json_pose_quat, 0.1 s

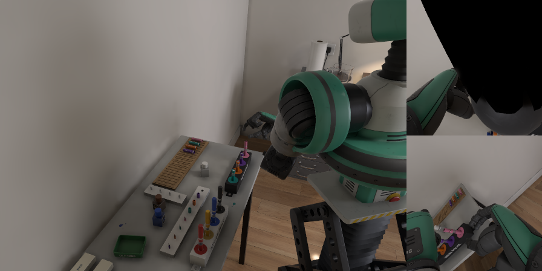R 500 53 105, -45 84 -30, 86 31 -40, 26, tips 15 26 124, 24 67 125, 6 67 125, -10 40 66, -21 39 59. L 468 163 158, -15 85 -51, -72 -44 -53, 11, tips 15 -29 124, 15 -66 125, 6 -43 74, -10 -40 66, -21 -39 59. Base. Camera -552 608 840, 82 -20 -54, -24 -97 0
{"right": {"position": [0.500, 0.053, 0.105], "rotation": [0.560, -0.553, -0.587, -0.191], "gripper": 0.026, "thumb": [0.015, 0.026, 0.124], "index": [0.024, 0.067, 0.125], "middle": [0.006, 0.067, 0.125], "ring": [-0.010, 0.040, 0.066], "little": [-0.021, 0.039, 0.059]}, "left": {"position": [0.468, 0.163, 0.158], "rotation": [0.423, -0.811, 0.314, 0.254], "gripper": 0.011, "thumb": [0.015, -0.029, 0.124], "index": [0.015, -0.066, 0.125], "middle": [0.006, -0.043, 0.074], "ring": [-0.010, -0.040, 0.066], "little": [-0.021, -0.039, 0.059]}, "base": [0.000, 0.000, 0.000]}

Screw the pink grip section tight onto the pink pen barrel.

{"right": {"position": [0.500, 0.054, 0.105], "thumb": [0.015, 0.025, 0.124], "little": [-0.022, 0.039, 0.059]}, "left": {"position": [0.470, 0.165, 0.159], "rotation": [0.341, -0.876, 0.275, 0.203], "middle": [0.006, -0.043, 0.073]}}
